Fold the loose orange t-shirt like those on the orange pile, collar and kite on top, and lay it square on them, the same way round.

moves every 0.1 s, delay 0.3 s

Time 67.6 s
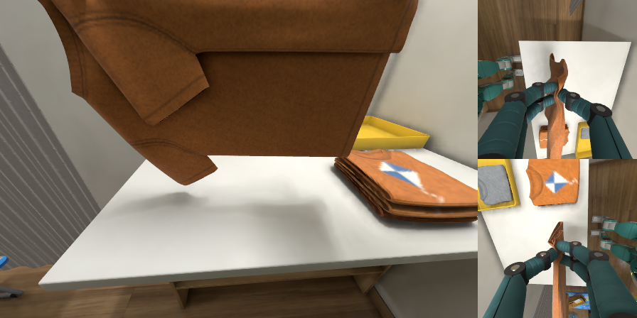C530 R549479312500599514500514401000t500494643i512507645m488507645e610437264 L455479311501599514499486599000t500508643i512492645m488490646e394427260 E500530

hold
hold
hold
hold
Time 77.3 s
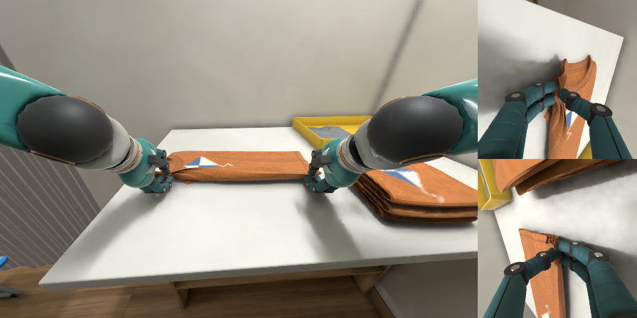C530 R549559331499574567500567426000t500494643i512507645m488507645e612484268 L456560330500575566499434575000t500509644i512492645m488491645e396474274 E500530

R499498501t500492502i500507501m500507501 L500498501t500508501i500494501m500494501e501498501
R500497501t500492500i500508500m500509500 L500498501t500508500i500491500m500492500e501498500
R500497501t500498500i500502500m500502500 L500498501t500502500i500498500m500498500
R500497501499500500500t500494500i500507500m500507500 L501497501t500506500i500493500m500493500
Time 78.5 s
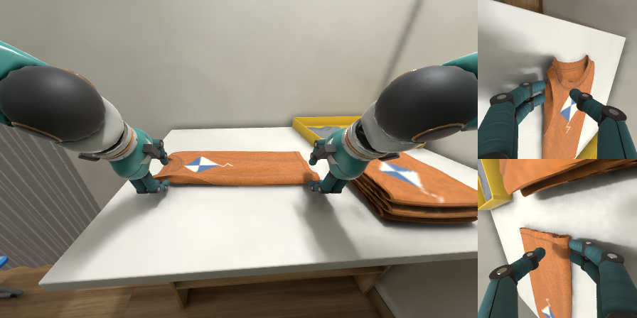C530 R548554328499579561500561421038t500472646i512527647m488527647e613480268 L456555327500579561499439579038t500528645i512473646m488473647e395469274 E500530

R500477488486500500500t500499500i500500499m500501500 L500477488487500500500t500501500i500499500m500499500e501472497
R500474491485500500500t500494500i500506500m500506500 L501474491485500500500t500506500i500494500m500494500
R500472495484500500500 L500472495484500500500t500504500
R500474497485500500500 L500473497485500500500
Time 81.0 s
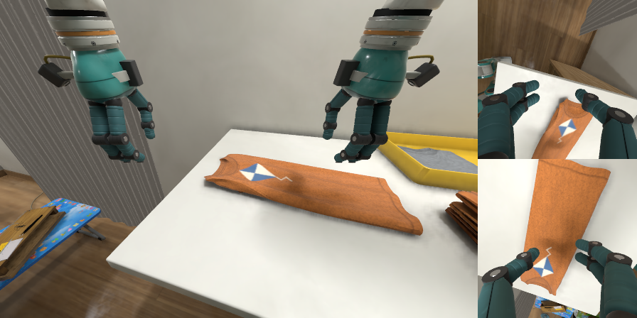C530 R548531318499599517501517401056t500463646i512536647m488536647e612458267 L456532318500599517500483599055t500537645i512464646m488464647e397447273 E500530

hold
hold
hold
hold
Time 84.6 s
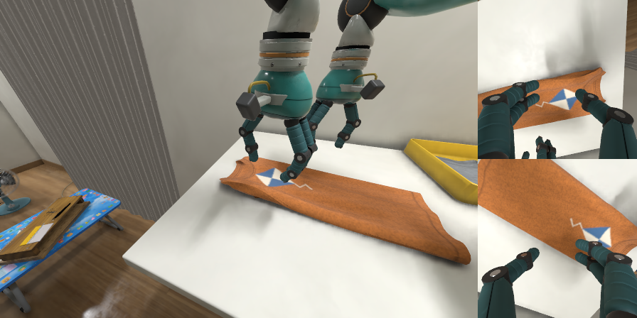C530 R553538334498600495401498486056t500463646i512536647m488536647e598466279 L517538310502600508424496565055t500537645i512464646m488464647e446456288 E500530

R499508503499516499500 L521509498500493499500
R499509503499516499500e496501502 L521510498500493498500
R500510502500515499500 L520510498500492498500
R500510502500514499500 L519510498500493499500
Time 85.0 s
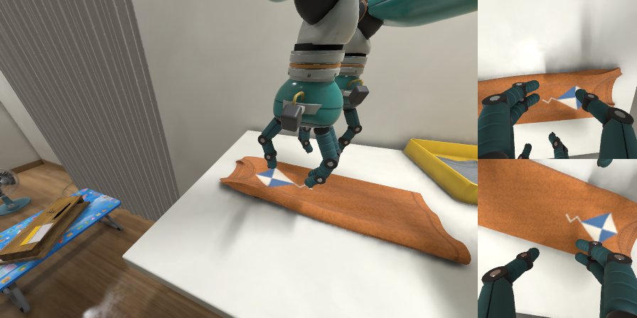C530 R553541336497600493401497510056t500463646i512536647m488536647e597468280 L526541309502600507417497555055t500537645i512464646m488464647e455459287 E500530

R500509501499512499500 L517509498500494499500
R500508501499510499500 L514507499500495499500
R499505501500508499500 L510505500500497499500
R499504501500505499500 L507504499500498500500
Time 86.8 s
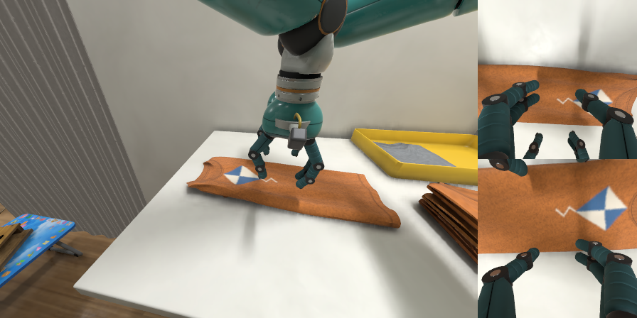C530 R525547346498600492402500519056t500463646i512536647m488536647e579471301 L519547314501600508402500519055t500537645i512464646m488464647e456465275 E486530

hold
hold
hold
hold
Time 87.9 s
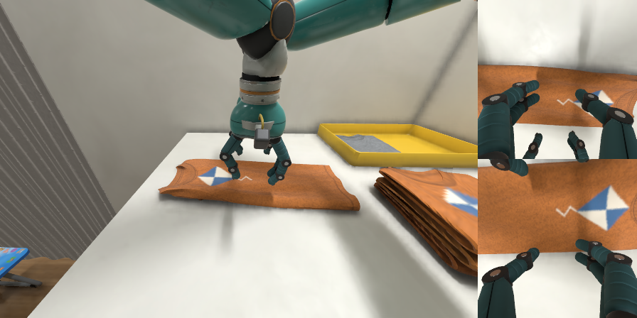C530 R512549348499600492400500508056t500463646i512536647m488536647e571472309 L509549316501600508400500508055t500537645i512464646m488464647e451466270 E480530

R501511500500500501500 L500511500
R501511500 L500511501
R501510500501500501500 L501511500500500499500
R500510500 L501511500
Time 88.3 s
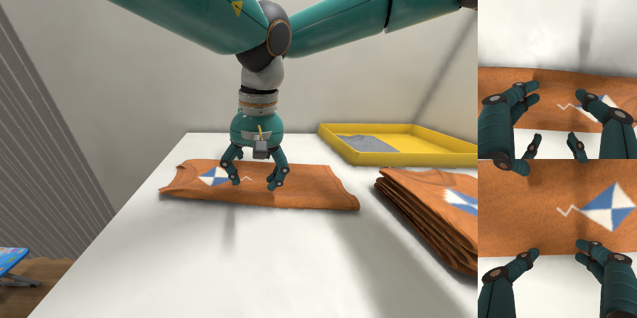C530 R513552348499600492400499508056t500463646i512536647m488536647e571474309 L509553316502600507400501508055t500537645i512464646m488464647e451469270 E480530

R500510500 L500511500
R500509500 L500509500
R500507500 L499508500
R500505500 L499506500
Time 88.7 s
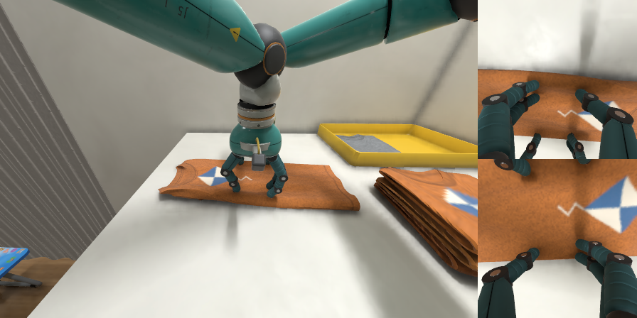C530 R513557348497600493400498508056t500463646i512536647m488536647e571477309 L510558316503600507400502508055t500537645i512464646m488464647e452472270 E480530

R500504500 L500504500
hold
hold
Rt500501500
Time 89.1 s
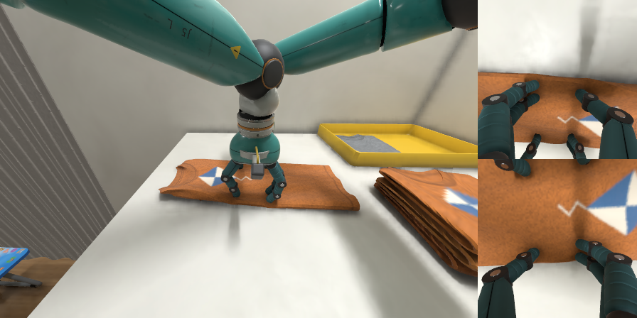C530 R513560348497600493400498508056t500463646i512536647m488536647e571479309 L510561316503600507400502508055t500537645i512464646m488464647e452474270 E480530

Rt500506499i500495499m500496499 Lt500494499i500504499m500505499
Rt500512498i500491499m500491499 L500502500t500488498i500509499m500509499
R500502500t500515497i500488498m500488498 Lt500483497i500512498m500513498
Rt500515497i500488498m500487498 L500502500t500483496i500514498m500513497
Rm500491499 Lt500490498i500510499m500510498
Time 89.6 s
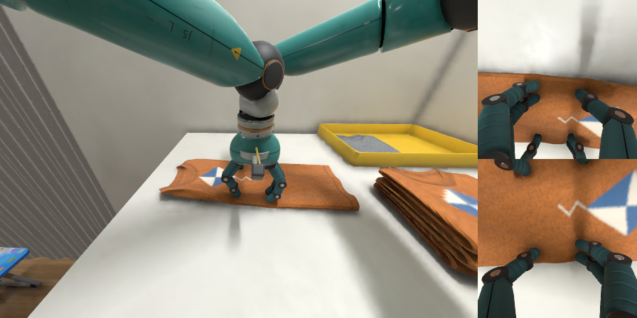C530 R513560348497600493400498508052t500465645i512534646m488534646e571479309 L510561316503600507400502508051t500535645i512466646m488466646e453475270 E480530

Rt500504500i500496500 Lt500496500i500506500m500505500
Rt500499501i500500501m500500501 Lt500502502i500500501m500500501
Rt500493503i500505502m500504502 Lt500508503i500495502m500494502
Rt500490503i500507502m500507502 Lt500511503i500492502m500492502
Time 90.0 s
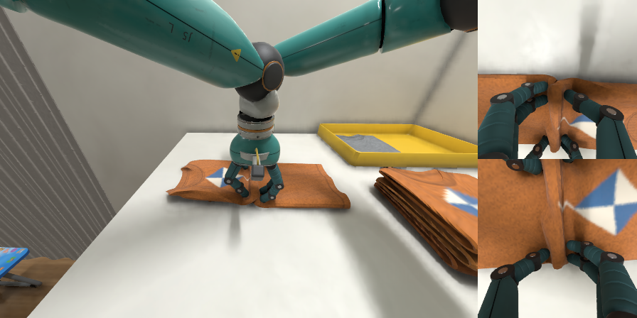C530 R513561348497600493400498508024t500481642i512521644m488522644e571479309 L510561316503600507400502508021t500518641i512479644m488480644e453475270 E480530

Rt500490502m500507501 Lt500511503i500492502m500492502
Rt500492501m500507501 Lt500509502i500493502m500494501
Rt500493501m500505501 Lt500507502i500494502m500496501
Rm500504501 Lt500506501m500497501
Rt500500501i500499500m500499501 Lt500502500i500498501m500499500
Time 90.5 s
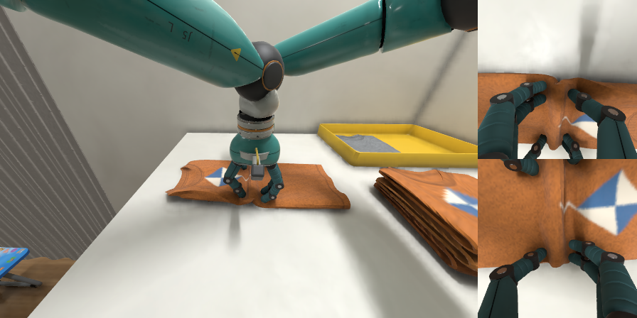C530 R513560348497600493400498508035t500474645i512526647m488526646e571479309 L510561316503600508400502508034t500526645i512475645m488474646e452475270 E480530

Rt500506499i500495499m500496499 Lt500494499i500504500m500504499
Rt500514497i500489498m500490498 Lt500487497i500509498m500509498
Rt500519494i500485496m500486496 Lt500482495i500513497m500513497
Rt500517494i500486496m500486496 Lt500482494i500515496m500515496
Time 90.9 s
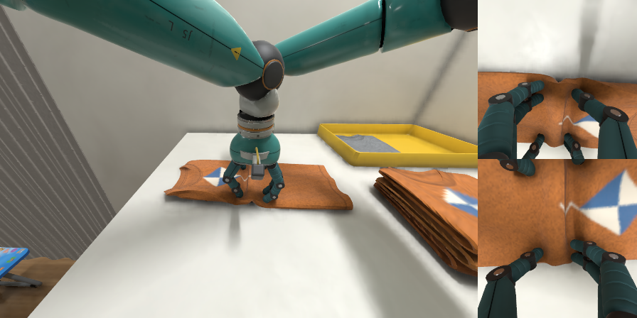C530 R513560348497600493400498508041t500470646i512527647m488528647e571479309 L510561316503600508400502508042t500530645i512472647m488471647e453475270 E480530

Rt500510497i500491498m500491498 Lt500488496
Rt500502501i500497500m500496500 Lt500495499i500506499m500506499
Rt500498503i500500502m500499502 Lt500500502i500502501m500502501
Rt500499502i500499501 Li500502501
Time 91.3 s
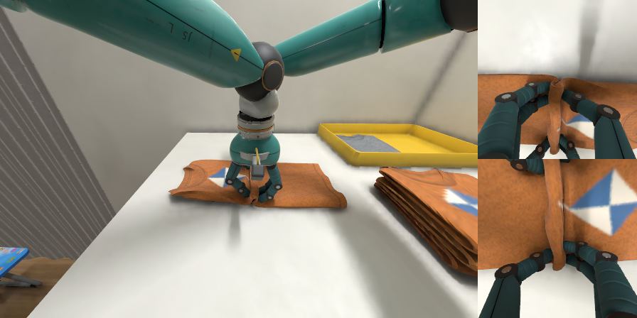C530 R513561348497600493400498508009t500488640i512513643m488515643e571479309 L510561316503600507400502508010t500512641i512485643m488485643e452475270 E480530

Rm500499501 Lt500498500i500503500m500503500
Rt500502500i500497500m500498500 Lt500495499i500505499m500505499
Rt500505499i500496499m500496499 Lt500492497i500507498m500506498
Rt500507497i500494498m500494498 Lt500490496i500509497m500508497
Rt500514494i500488495m500488496 Lt500484492i500514495m500514495
Rt500517492i500485494m500486495 Lt500483492i500515495
Rt500517492i500485494m500486495 Lm500514495
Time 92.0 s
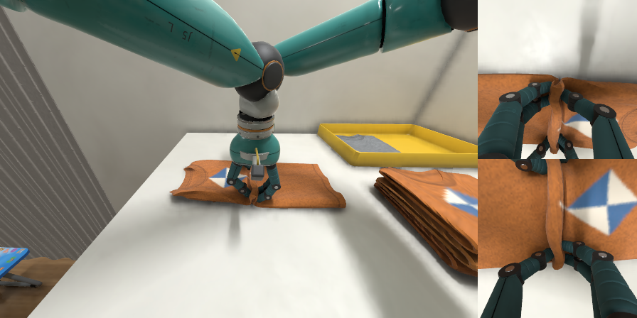C530 R513561348497600493400498508007t500488643i512511645m488513645e571479309 L510561316503600508400502508006t500511642i512487644m488487644e452475270 E480530

Rt500517491m500486494 Lt500483492i500515494m500514494
Rt500518491i500484493m500485494 Lm500515494
hold
Lt500482491i500516494
hold
Lm500516493
Li500516493
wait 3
R500499500 L500500500
R500497500 L500497500
R500493500 L500493500
R500490500 L500490500
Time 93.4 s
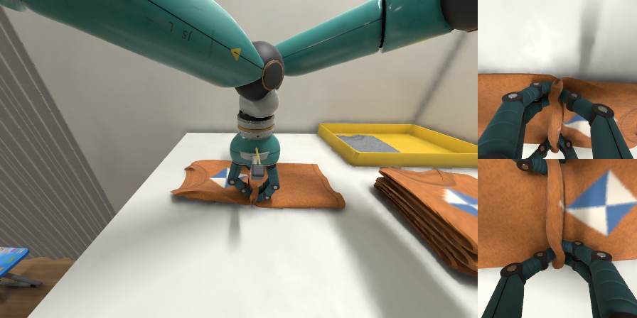C530 R513561348497600493400498508003t500490643i512510645m488511645e571479309 L510561316503600507400502508003t500509643i512489645m488489645e452475270 E480530

R500486500 L500487500
R500484500i500484493m500485493e502488501 L500485499
R500483500 L500483499
R500483500 L500482499
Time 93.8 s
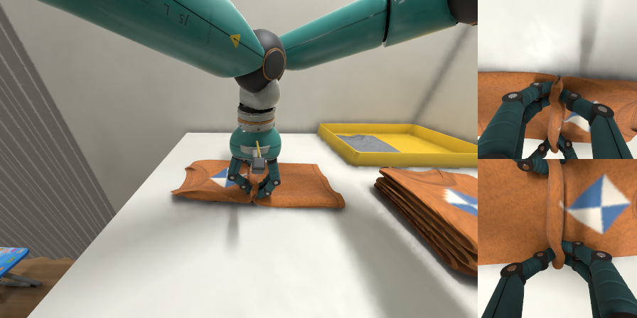C530 R513557348497600493400498508003t500490643i512510645m488510645e572477309 L510558316503600508400502508003t500509643i512489645m488489645e452473270 E480530

R500483499 L500482500
R500482499t500519490 L500482500t500481490
R500482500 L501483499500500501500
R500482500499500499500 L500482499
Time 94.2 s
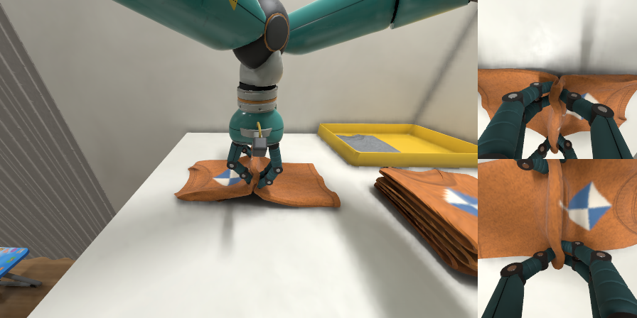C530 R513549348497600493400498508003t500490643i512510645m488510645e573472309 L510550316503600508400502508003t500509643i512489645m488489645e450468270 E480530

R500483500 L500483499
R500483500 L500483500
R500482499 L500482499
R500482499 L500482499
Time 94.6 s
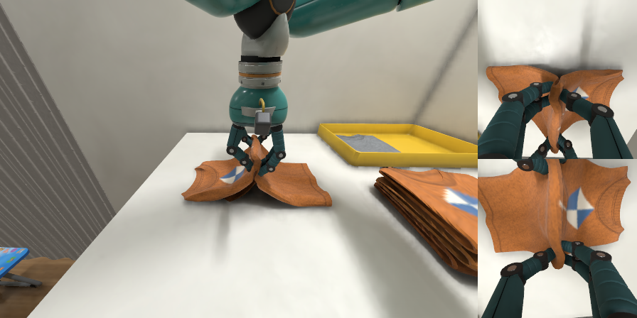C530 R513541347498600492400498508003t500490643i512510645m488510645e574469309 L510542315502600508400501508003t500509643i512489645m488489645e449463270 E480530

R500482500e500488499 L500482499
R500483500 L500483499
R500482500500500499500 L501482500
R500483500 L501483499
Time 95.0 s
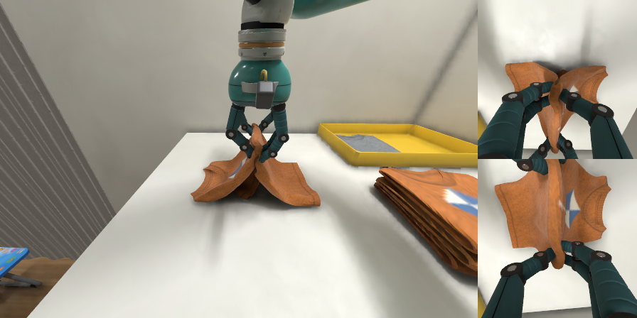C530 R513533347498600492400498508003t500490643i512510645m488510645e574465309 L510534315502600508400501508003t500509643i512489645m488489645e448458270 E480530

R500482500 L500482499
R500482500 L500482499500500501500
R500482499 L500482500
R500482500 L500482500
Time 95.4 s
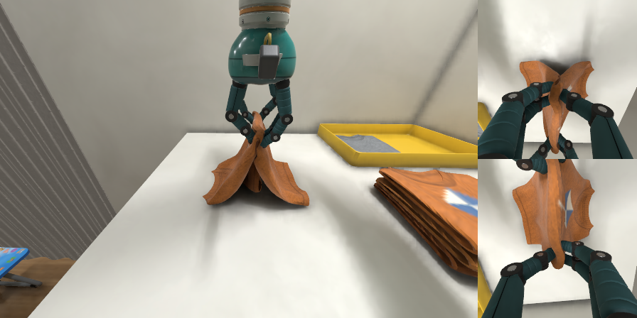C530 R513526347498600492400499508003t500490643i512510645m488510645e574461309 L510527315502600508400501508003t500509643i512489645m488489645e448454269 E480530

R501482500 L500483499
R501483500 L500483499
R500483500 L500482499
R499482500500500499500 L500481500
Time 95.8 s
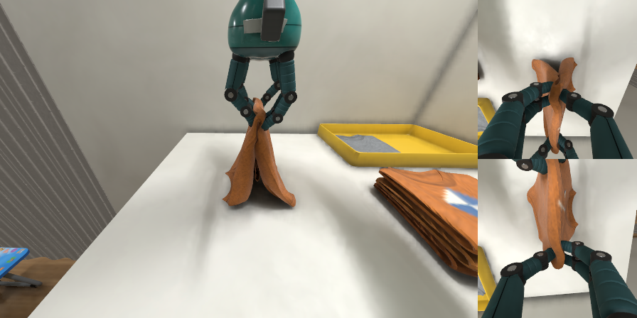C530 R513518347498600492400499508003t500490643i512510645m488510645e575457308 L510518315501600508400501508003t500509643i512489645m488489645e448450268 E480530

R500482499e497488499 L500482500
R500483499 L500483499
R500482500 L500483499
R500483500 L500483499500500501500
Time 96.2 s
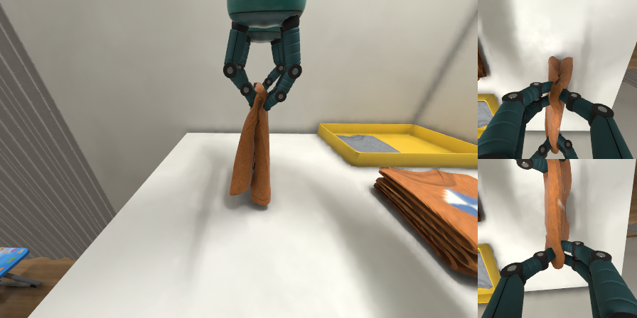C530 R513510347499600492400500508003t500490643i512510645m488510645e574454308 L510511315501600508400500508003t500509643i512489645m488489645e448445267 E480530

R500486500 L500486499
R500489500 L501489499
R500492500 L500492500
R500494500 L500494500
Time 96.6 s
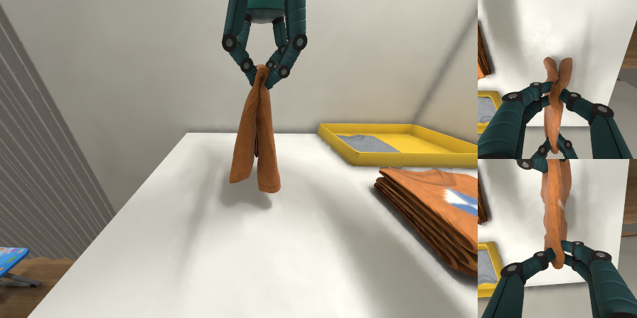C530 R513502347499600492400500508003t500490643i512510645m488510645e574449307 L510503314500600508400500508003t500509643i512489645m488489645e448441266 E480530

hold
hold
hold
hold
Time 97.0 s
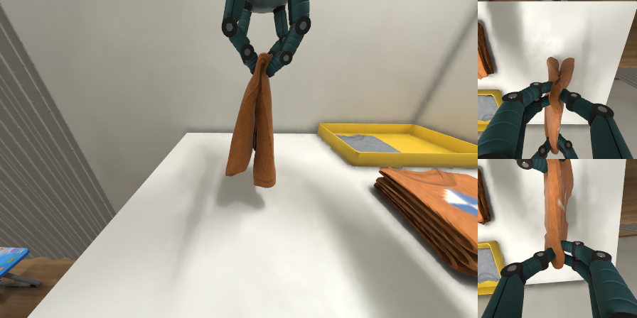C530 R513499347499600492400500508003t500490643i512510645m488510645e573448307 L510500314500600508400500508003t500509643i512489645m488489645e449439266 E480530

hold
R500499500500501500500 L499499500500501500500
R499499500500503500500 L497499501500503500500
R499498499500504500500 L495498502500505501500
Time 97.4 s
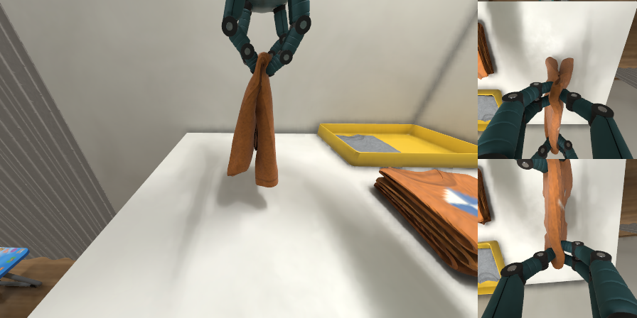C530 R513499347499600492400500508003t500490643i512510645m488510645e573448307 L510500314500600508400500508003t500509643i512489645m488489645e449439266 E480530

R500497499501506501500 L494497502501506501500
R500495498501508502500 L492495503501508501500
R500495498501510502500 L490495503501509502500
R500495498501510501500 L490495503501510502500
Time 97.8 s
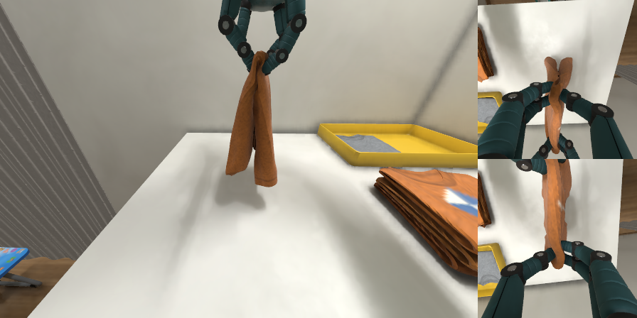C530 R513498346499600492401500513003t500490643i512510645m488510645e573447307 L508499315500600508401499514003t500509643i512489645m488489645e448439266 E480530

R500495498501510501500 L490495503501511502500
R499494498500511502500 L489495504501511502500
R500494498500511502500 L489495504501511502500
R500495497501511502500e507493497 L489494503501511502500
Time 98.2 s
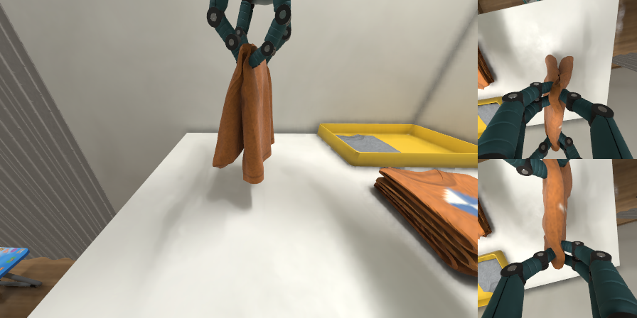C530 R513496346495600495404497527003t500490643i512510645m488510645e576446306 L504497316499600510404496528003t500509643i512489645m488489645e446438265 E480530

R499495497501511502500 L489494503501511502500
R499494498501511502500 L489495504501511502500
R500495498501511502500 L489495504500511502500
R500495498501511501500 L489494504500511502500
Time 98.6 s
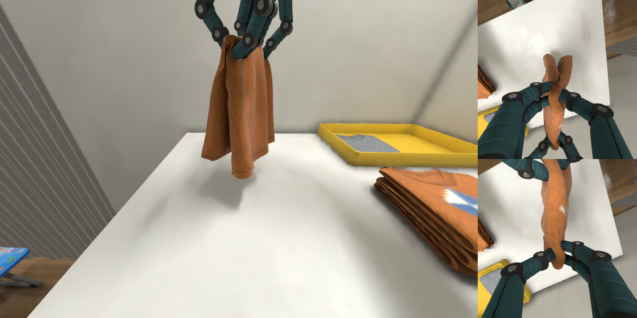C530 R513494345492600497410494543003t500490643i512510645m488510645e579445305 L499495318498599511410493543003t500509643i512489645m488489645e442438264 E480530

R500494498501511501500 L489494503501511502500
R500494497501511502500 L489495503501510502500
R500495497501511502500 L489495503501510502500
R500495498500511502500 L490495504501511502500
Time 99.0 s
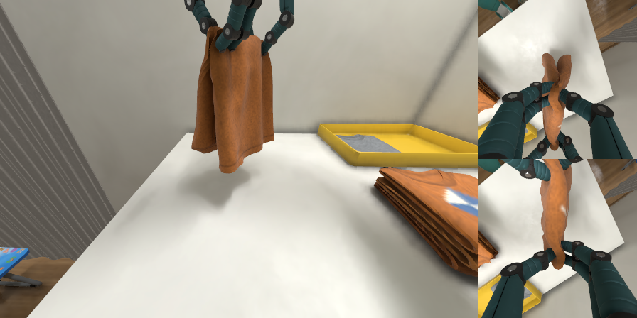C530 R512492344489599500419491557002t500491643i512510645m488510645e581443304 L494492320497599513419490558003t500509643i512489645m488489645e439437264 E480530

R500495498500510502500 L490495504501511502500
R499496498501508501500 L491496503501508501500
R499497498501507501500 L493497502500507501500
R500498499500505501500 L495497501500505501500
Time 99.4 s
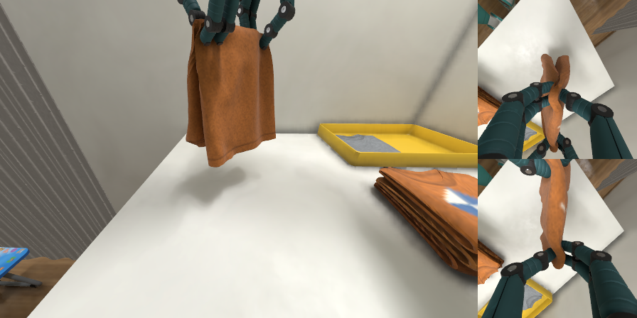C530 R512489343486599503430488570002t500491643i512510645m488510645e583442303 L490490321497599515430487570003t500509643i512489645m488489645e436436263 E480530

R501498500500503500500 L497498501500503501500
R500499500500502500500
L499500500500501500500
R500500500
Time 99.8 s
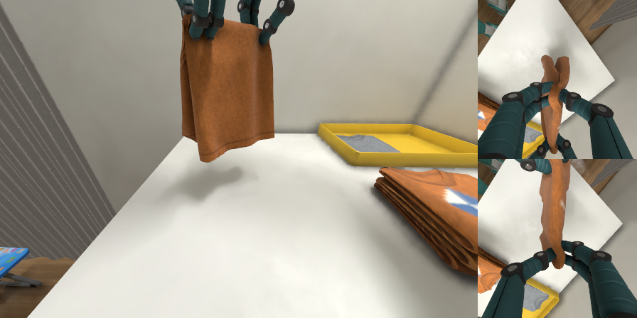C530 R512488342485599505436486576002t500491643i512510645m488510645e585441303 L487489322497599515436486576003t500509643i512489645m488489645e434436262 E480530

hold
hold
B499500497
B496498488
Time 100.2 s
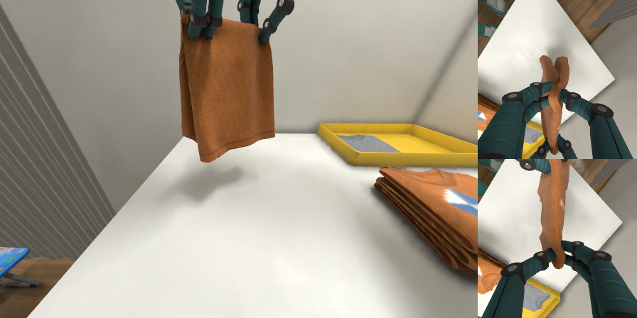C530 R512488342485599506437486577002t500491643i512510645m488510645e585441303 L486489322497599515438486577003t500509643i512489645m488489645e434436262 E480530

B491496476
L502499499 B487494465
B483493455
B480491446
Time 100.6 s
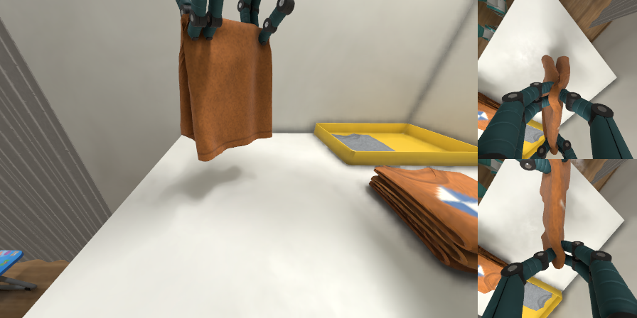C531 R512488342485599505437487577002t500491643i512510645m488510645e584441304 L486489322497599515437486577003t500509643i512489645m488489645e433436262 E480530

B477490438
B474490432
B473489427
B472489423
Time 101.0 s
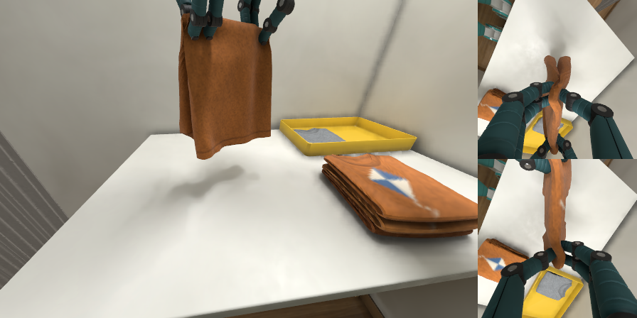C530 R512488342485599506437486577002t500491643i512510645m488510645e581441305 L487489322497599515437486577003t500509643i512489645m488489645e432436261 E480530

Li500517493 B471489423
B471489424
Ri500483492 B472489426
B474489430
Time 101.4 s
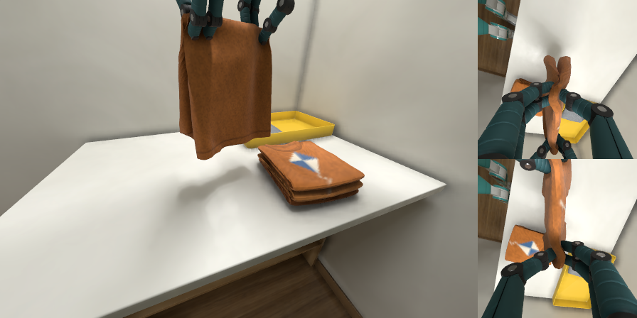C531 R512488342485599506437486577002t500491643i512510645m488510645e580441306 L487489322497599515437486577002t500509643i512489645m488489645e431436261 E480530

Lm500517493 B477490437
B480492444
B483493454
B487494464
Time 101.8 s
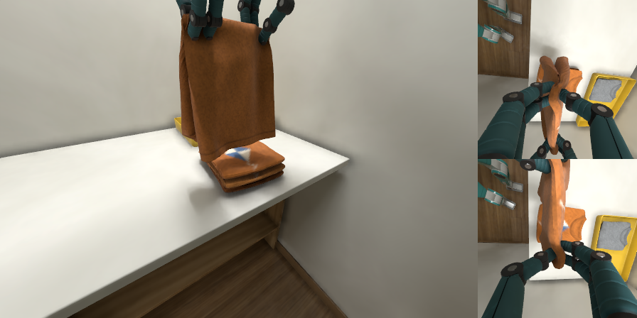C530 R512488342485599506437486577002t500491643i512510645m488510645e581441306 L487488322497599515437486577002t500509643i512489646m488489645e431436261 E480530

B491496474
B495498485
hold
hold
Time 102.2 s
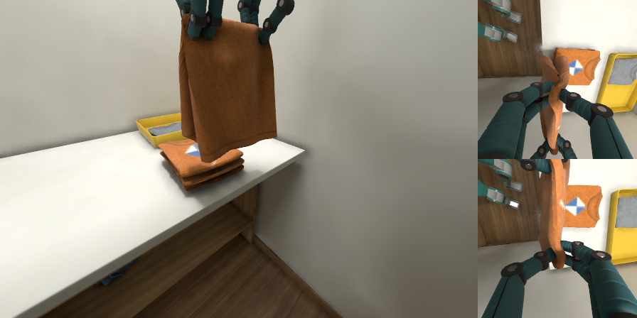C530 R512488342485599506437486577002t500491643i512510645m488510645e583441304 L487488322497599515437486577002t500509643i512489646m488489645e433436262 E480530

hold
hold
hold
hold
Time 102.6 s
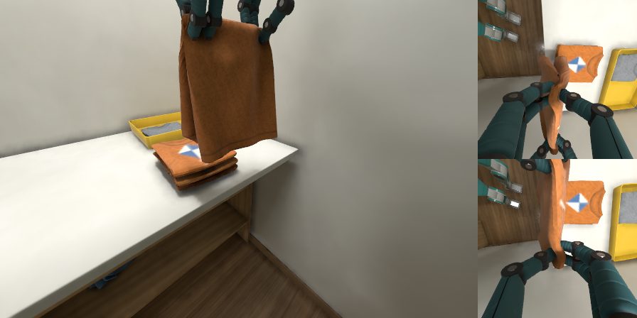C530 R512488342485599506437486577002t500491643i512510645m488510645e585441303 L487489322497599515437486577002t500509643i512489646m488489645e434436262 E480530

hold
hold
hold
hold
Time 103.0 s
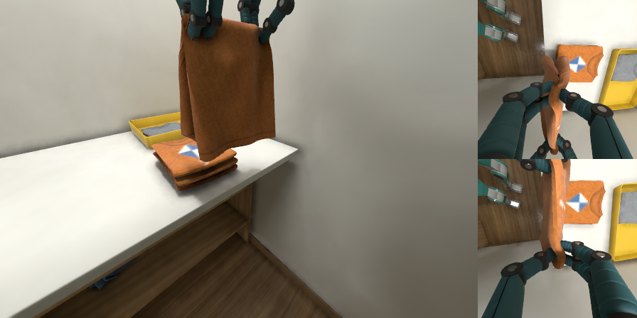C530 R512488342485599506437486577002t500491643i512510645m488510645e585441303 L487489322497599515437486577002t500509643i512489646m488489645e434436262 E480530

hold
R498500502 L498500502
R495500504501500501500 L495500504501500501500
R492501507503500502500 L492501507503500502500
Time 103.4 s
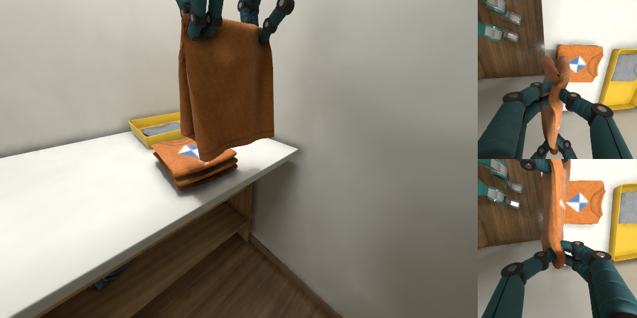C530 R512488342485599506437486577002t500491643i512510645m488510645e585441303 L487489322497599515437486577002t500509643i512489646m488489645e434436262 E480530

R490502509503500503500 L489501509504500503500
R487502512504501503500 L486502512504500503500
R484502514505501504500m500484493 L483502514504500504500
R482502515505500504500 L482502516505501504500
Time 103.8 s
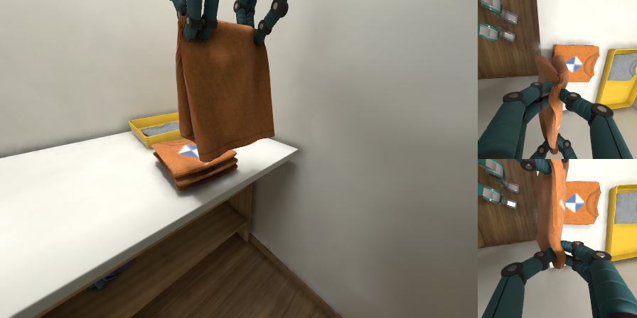C530 R509488345483598508438483576002t500491643i512510645m488510645e583441303 L484489325495598518438483576002t500509643i512489646m488489645e433436262 E480530

R482502516505500504500 L482502516506501504500
R482502516506500504500 L481502516505500504500t500481490
R482502516506500505500 L481502516505500504500
R482502516505500505500 L482502516506500504500
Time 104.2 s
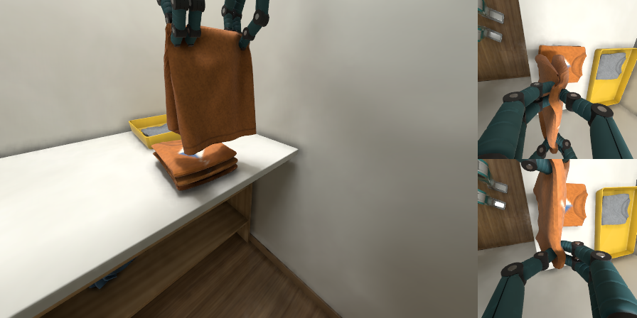C530 R502489351478596515439475575002t500491643i512510645m488510645e579443305 L477490331490596525439474575002t500509643i512490645m488489645e432437262 E480530

R482503516505501504500 L481503516506500505500
R481503516506501504500e488502502 L481503517505500505500
R482502516506500505500e489502502 L481502516505500504500
R482502516506500505500 L482502516506501504500
